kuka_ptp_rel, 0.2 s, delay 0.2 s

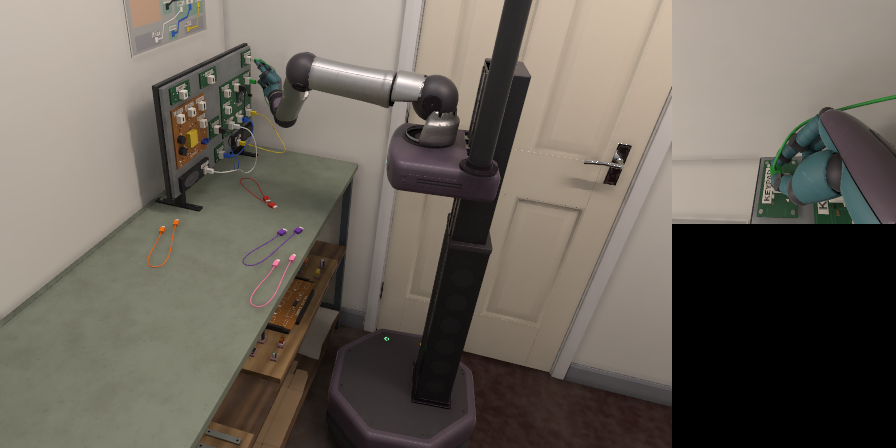R joints 7 87 -45 68 -126 64 -39, 657 -439 1198, 71 -19 68, -3 -97 -24, 0, tips 12 35 125, 19 53 126, 6 45 63, -10 43 56, -22 42 51. Torso joints 867. Base. Camera 120 1258 1667, 11 -84 -53, -98 -17 7

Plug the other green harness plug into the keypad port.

PTP_REL {A1 -0.25, A2 -1.14, A3 -0.14, A4 1.88, A5 -3.47, A6 -1.01, A7 4.55}
